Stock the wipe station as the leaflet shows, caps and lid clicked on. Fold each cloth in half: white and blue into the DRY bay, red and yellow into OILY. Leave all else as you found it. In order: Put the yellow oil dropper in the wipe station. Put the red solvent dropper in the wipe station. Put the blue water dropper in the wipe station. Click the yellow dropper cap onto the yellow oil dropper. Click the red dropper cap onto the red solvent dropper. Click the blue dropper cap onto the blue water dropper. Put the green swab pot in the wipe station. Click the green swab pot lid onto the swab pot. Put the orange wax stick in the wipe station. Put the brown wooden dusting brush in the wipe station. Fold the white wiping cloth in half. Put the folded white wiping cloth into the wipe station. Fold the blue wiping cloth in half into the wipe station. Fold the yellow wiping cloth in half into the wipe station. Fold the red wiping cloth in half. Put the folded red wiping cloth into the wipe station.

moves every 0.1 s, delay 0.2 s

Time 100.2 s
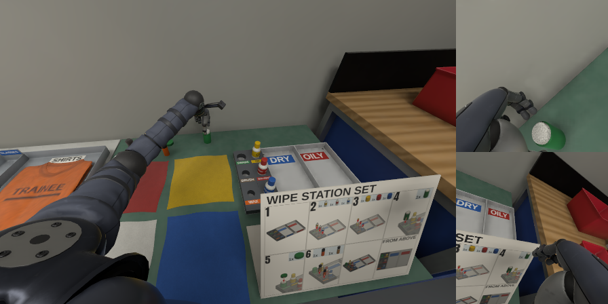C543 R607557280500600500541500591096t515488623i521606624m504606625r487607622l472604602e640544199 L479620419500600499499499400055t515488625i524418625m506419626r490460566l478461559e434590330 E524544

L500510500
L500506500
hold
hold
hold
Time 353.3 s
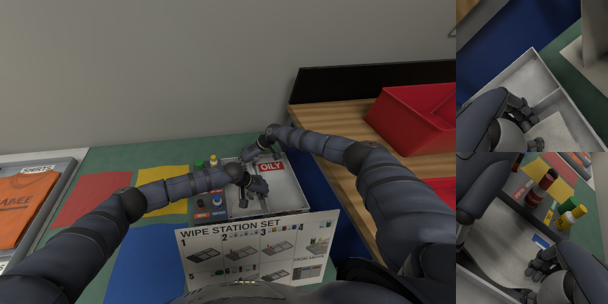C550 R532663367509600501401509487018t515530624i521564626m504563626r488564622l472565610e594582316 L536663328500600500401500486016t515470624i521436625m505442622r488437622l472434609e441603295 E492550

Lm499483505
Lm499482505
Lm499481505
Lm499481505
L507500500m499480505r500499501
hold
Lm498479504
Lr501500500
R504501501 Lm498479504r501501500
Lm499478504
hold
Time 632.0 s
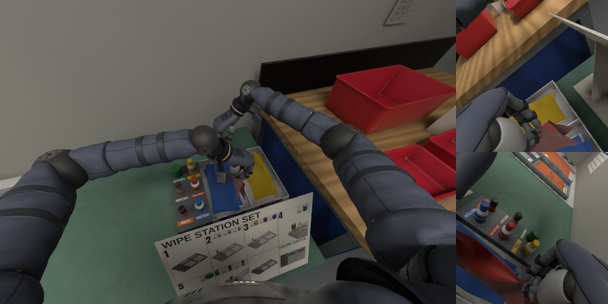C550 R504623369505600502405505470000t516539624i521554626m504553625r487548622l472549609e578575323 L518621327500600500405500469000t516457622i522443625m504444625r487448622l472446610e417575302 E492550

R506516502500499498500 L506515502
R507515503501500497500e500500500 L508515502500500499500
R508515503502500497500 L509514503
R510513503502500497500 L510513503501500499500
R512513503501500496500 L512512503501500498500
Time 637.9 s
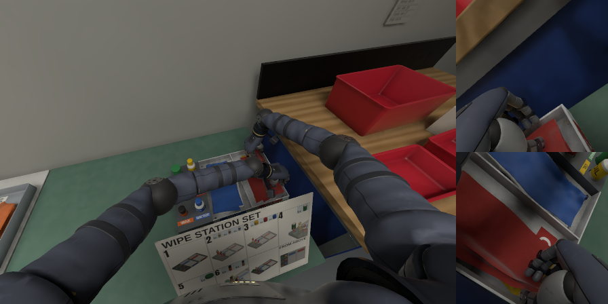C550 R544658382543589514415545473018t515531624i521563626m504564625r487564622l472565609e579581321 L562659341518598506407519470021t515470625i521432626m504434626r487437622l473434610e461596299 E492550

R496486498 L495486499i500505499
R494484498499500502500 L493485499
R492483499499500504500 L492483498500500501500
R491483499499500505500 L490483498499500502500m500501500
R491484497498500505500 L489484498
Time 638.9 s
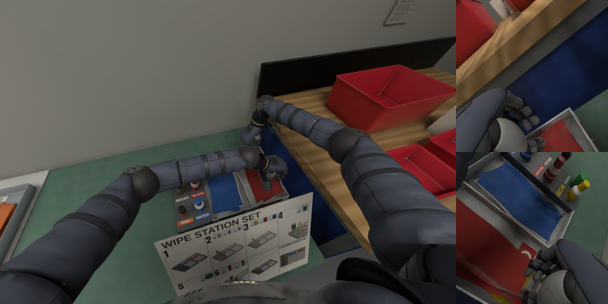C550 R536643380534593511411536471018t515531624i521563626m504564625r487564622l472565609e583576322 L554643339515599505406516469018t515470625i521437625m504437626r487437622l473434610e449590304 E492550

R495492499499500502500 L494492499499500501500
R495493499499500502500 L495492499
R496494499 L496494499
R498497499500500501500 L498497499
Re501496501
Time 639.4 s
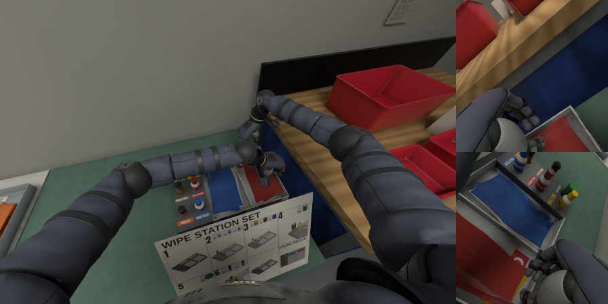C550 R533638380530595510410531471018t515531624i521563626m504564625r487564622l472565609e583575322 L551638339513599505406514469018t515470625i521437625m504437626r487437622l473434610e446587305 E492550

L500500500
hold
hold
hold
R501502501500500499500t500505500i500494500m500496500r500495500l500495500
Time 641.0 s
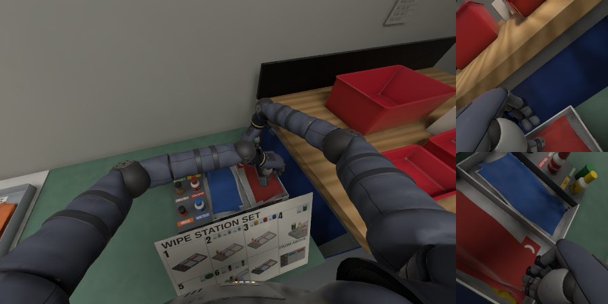C550 R540650383539591513413541472000t515541624i521552625m504552625r487551622l473553609e579578322 L550638339513599504406514469018t515470625i521437625m504437626r487437622l473434610e445587305 E492550

R505509502501500497500t501503499i500496499m500500501
R505508502501500498500m500501500
R504507502t501503499m501500500
R502505501501500499500m500499500
R501502501t501504499i500497499
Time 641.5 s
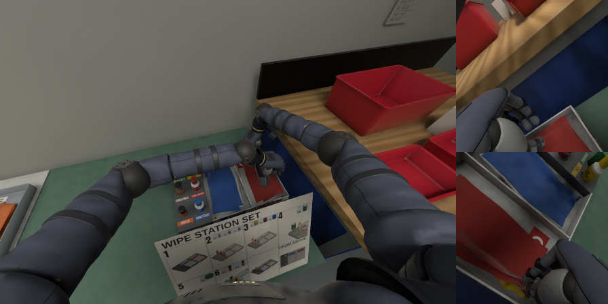C550 R543655385544589514415546473000t514542624i521551626m504552625r487551622l472553609e577580322 L550638339513599504406514469018t515470625i521437625m504437626r487437622l473434610e445587305 E492550

hold
hold
hold
hold
hold
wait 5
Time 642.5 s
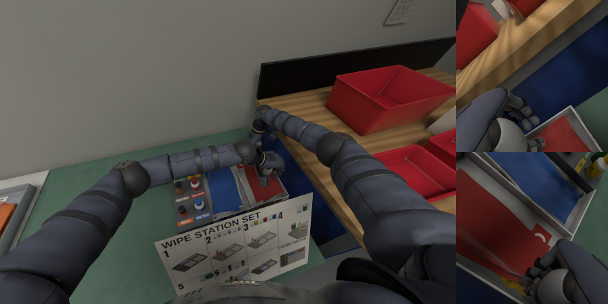C550 R544656385544588515416547473000t515542624i522551626m504551625r487551622l472553609e576580322 L550638339513599504406514469018t515470625i521437625m504437626r487437622l473434610e445587305 E492550

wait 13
R500502500
R500503500
R499504499
R500504499t501506498i499495498m500499499r500496500l500496500
R500505500t501510497i499492497m500498499
R500505500t502512496i499491497
R500504500i499492497
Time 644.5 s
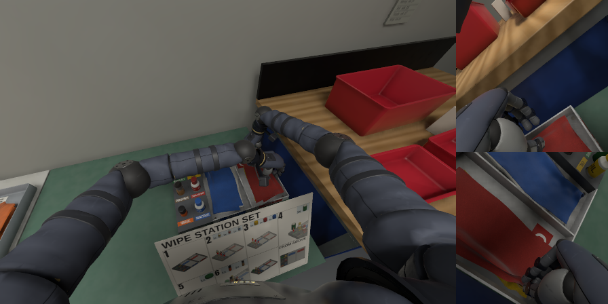C550 R544658385544588515416547473000t514542624i521551626m504551625r487549622l472551609e575581322 L550638339513599504406514469018t515470625i521437625m504437626r487437622l473434610e445587305 E492550

R500504500
R500504500
R500504500
R500504500
R500504500
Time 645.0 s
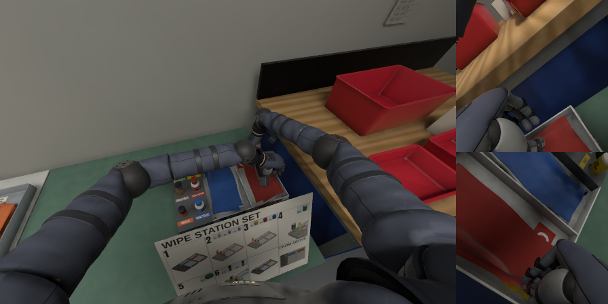C550 R544661385544588515416547473000t514543624i522551626m504551625r487547622l472549609e574582321 L550638339513599504406514469018t515470625i521437625m504437626r487437622l473434610e445587305 E492550

R500504500
R500504499
R500504499
R500504500
R500504500t502509497
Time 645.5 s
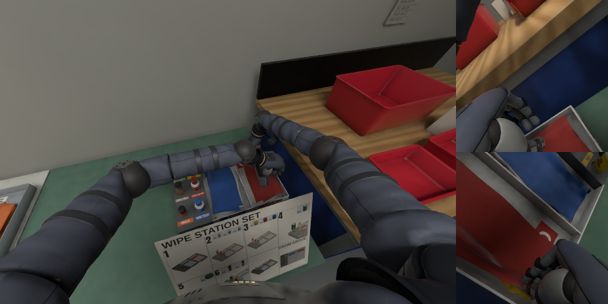C550 R544663385544588515416547473000t514544624i522551626m504551625r487547622l472549609e573583321 L550638339513599504406514469018t515470625i521437625m504437626r487437622l473434610e445587305 E492550

R500504500t502505498i499494498m500499499
Rt502506498
R500500500t502508497i499493497
Rt502509497i499493497
hold
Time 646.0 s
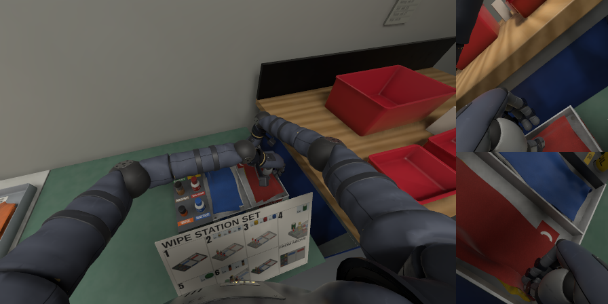C550 R544664385544588515416547473000t514543624i521551626m504551625r487547622l475547608e572584321 L550638339513599504406514469018t515470625i521437625m504437626r487437622l473434610e446588305 E492550

Rt502509497
hold
hold
R500496500l498502501 L499497500t500503500i500497500m500497500r500497500l500497500
R499490500t501496502i500505502m500510503r499511503l494509503 L497493499t500511500i500489500m500488500r500488500l500490500
R499485500499500500500t501468504i501531504m500534505r497534505l492532503 L495489499500500501500t500519500i500481500m500485500r500480500l499483500
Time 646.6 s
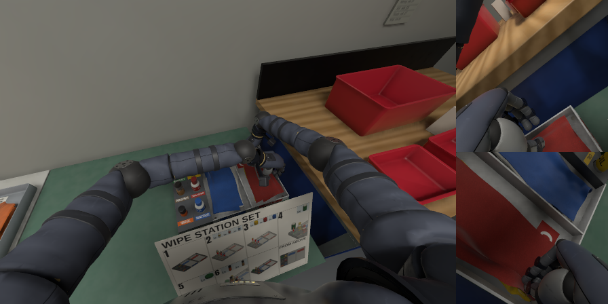C550 R543663385544588515416547473000t514544624i521551626m504551625r487547622l473548609e573583321 L550637338513599504406514469019t515470625i521437625m504437626r487436622l473434610e445587305 E492550

R498481499t499451500i501547500m500550501r498549502l498550495 L494486498t500525500i500476500m500480500r500475500l499477499
R496476498500500501500t501454498i499545497m501540499r500543499l503544492 L492483497t500527500i500473500m500477501r501479500l499476496
R494472497500500502500t501469495r503525497l506526491 L489482497499500501500t500524498i500477499m500473499r500480500l501481494
R491469497499501504500i499513497m501511498r503512497l503510495 L486481496499499502500t500516498i500486499m500479499r500486499l501487494
R488467496497501506500m500506498r501508497l501505497 L483480496499498502500t500508498i500493499r500491499l500493496
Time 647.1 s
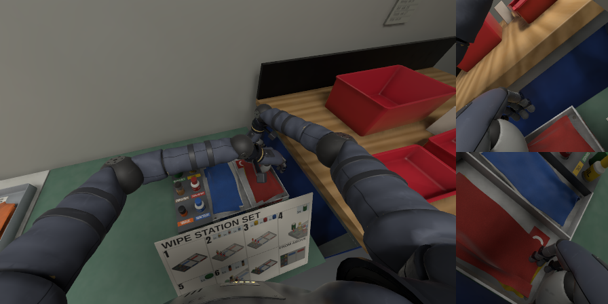C550 R542652384543589514415545473091t515494625i521600626m504600627r486599625l471599605e578579322 L546629337512599504406513469085t515504625i521402626m504406626r488405622l472404607e441584306 E492550

R485466495497501507500i500503499 L479480496499497502500i500497499r500493499l499495497
R484465495498501507500e508487502 L477479495499497502500
R483465494498501508500e507487503 L477479494499497502500t500501500r500497500l500499500
R483466494497501508500 L476480494499498503500
R485467494497502507500 L472481495499498503500
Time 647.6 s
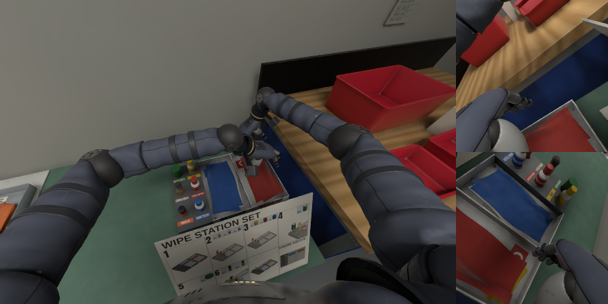C550 R533633382531595510409533473096t515488623i521606624m504606625r487607622l472603603e583573323 L534618335508600503407509464096t515512623i521397625m504394625r487393621l472395602e430578306 E492550

R485468494498502507500 L468482495499497502500e472485495
R487472494498503506500 L465485495499496501500
R489476494498504505500 L464488495499496501500l500499500
R491480495499504504500 L463491496499496501500
R493483496500504503500 L462493497499497501500
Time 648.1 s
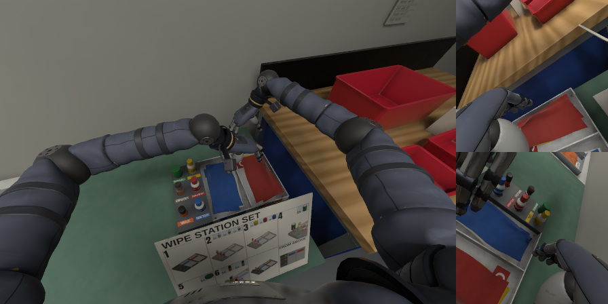C550 R525617378520598505405520476096t515488623i521606624m504606625r487607622l472603603e585569323 L516609332505600503409506458096t515512623i521397625m504394625r487393621l472396602e415572303 E492550

R494485496500505503500 L462495497499497501500
R494486495499505503500 L462495496499497501500
R494486495499504503500 L462494496499497501500
R493485495500504503500 L462494496499497501500
R494485495500504503500 L462495496499496501500e473489477
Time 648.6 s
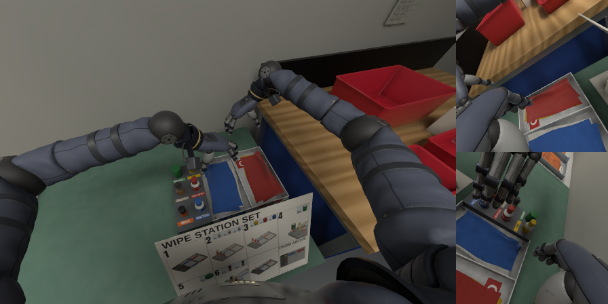C550 R521609376514599503402514484096t515488623i521606624m504606625r487607622l472603603e588567322 L495606330504600502412504453096t515512623i521397625m504394625r487393621l472397603e397569292 E492550

R494485495499504503500 L462495497499496501500e474491475
R494485495499504503500 L462494497500497501500e475491473
R493485495500504503500 L462494497500497501500e477492472
R493485495500504503500 L462494496499497501500
R494485496500504503500 L463495496499497501500
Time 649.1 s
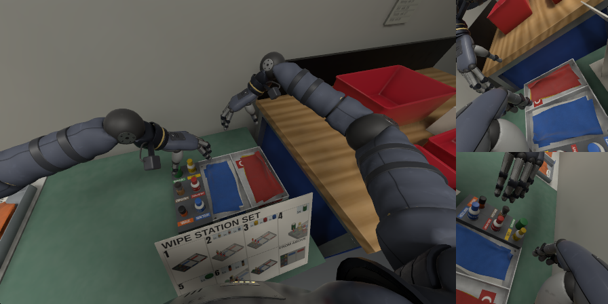C550 R517600373509600502401509492096t515488623i521606624m504606625r487607622l472603603e590566322 L474603328502600502415503447096t515512623i521397625m504394625r487393621l472397603e383565277 E492550

R495487496499504503500 L465495497499497501500
R495488496499503503500e503495500 L468495497499497501500
R495489496500503502500e503494500 L471495498500497501500
R496490496500503502500 L473496498500498500500
R496490497500502502500 L476497497499498500500
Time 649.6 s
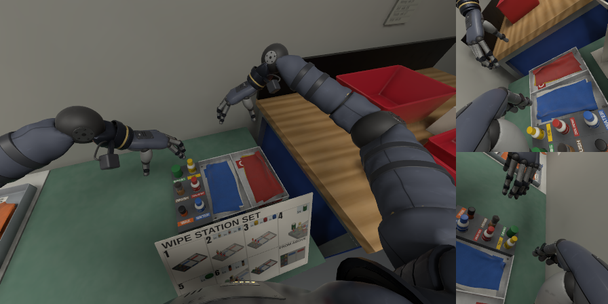C550 R514593371504600501400504499096t515488623i521606624m504606625r487607622l472603603e592563322 L455600326501600501419501442096t515512623i521397625m504394625r487393621l472397603e374561262 E492550

R497492497500502502500 L479497498499498501500
R497493498500502501500 L482497499500498501500
R498494499499502501500 L485498499
R498495498 L489498499500499500500
R499497498500501501500 L492498499
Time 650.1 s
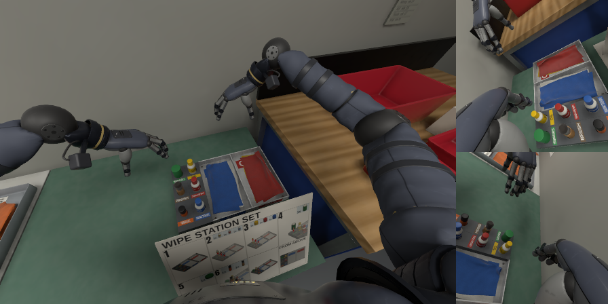C550 R512589369501600500400501503096t515488623i521606624m504606625r487607622l472603603e592562322 L444599325500600500421500439096t515512623i521397625m504394625r487393621l472397603e371559254 E492550

L495499499
R500499500
hold
hold
hold
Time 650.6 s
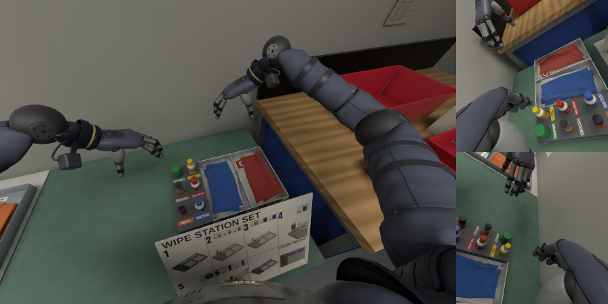C550 R512588369500600500400500504096t515488623i521606624m504606625r487607622l472603603e593562322 L441598325500600500421500439096t515512623i521397625m504394625r487393621l472397603e370559252 E492550

hold
hold
hold
hold
hold
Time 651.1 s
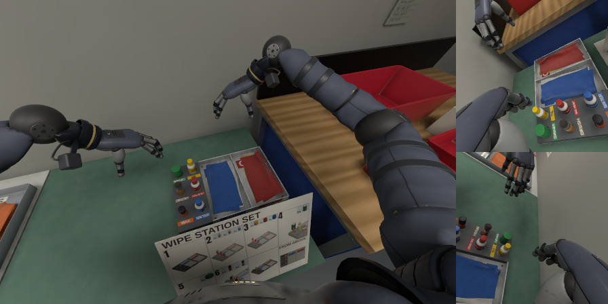C550 R512588369500600500400500504096t515488623i521606624m504606625r487607622l472603603e593562322 L441598325500600500421500439096t515512623i521397625m504394625r487393621l472397603e370559252 E492550

L500500500
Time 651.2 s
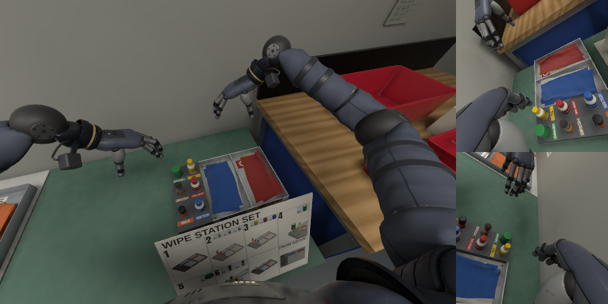C550 R512588369500600500400500504096t515488623i521606624m504606625r487607622l472603603e593562322 L441598325500600500421500439096t515512623i521397625m504394625r487393621l472397603e370559252 E492550

hold
hold
hold
hold
hold
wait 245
done
